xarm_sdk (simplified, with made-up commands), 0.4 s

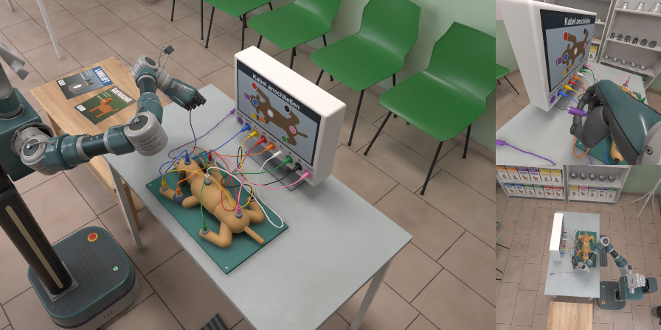R 594 -226 232, 53 -6 -85, 14 -98 15, 2, tips 17 34 106, 19 56 108, 7 45 62, -10 43 56, -22 42 51. Base. Camera -63 -1235 1209, 45 51 -74, 75 -66 0
arm.set_servo_cartesian([594.1, -225.6, 231.8, 169.8, -30.7, 13.4])
arm.set_gripper_position(14)
arm.move_thumb(17.3, 34.0, 106.4)
arm.move_index(18.8, 56.2, 108.0)
arm.move_middle(6.6, 44.9, 62.4)
arm.move_ring(-10.4, 43.2, 55.6)
arm.move_little(-22.0, 41.9, 51.1)
base.move(0.0, 0.0, 0.0)

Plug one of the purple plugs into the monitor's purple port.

arm.set_servo_cartesian([543.1, -281.9, 233.8, 166.8, -31.3, 12.9])
arm.set_gripper_position(0)
arm.move_thumb(19.5, 49.0, 98.3)
arm.move_index(21.7, 41.7, 99.3)
arm.move_middle(6.7, 44.9, 62.3)
arm.move_ring(-10.6, 43.6, 55.4)
arm.move_little(-21.5, 41.7, 51.9)
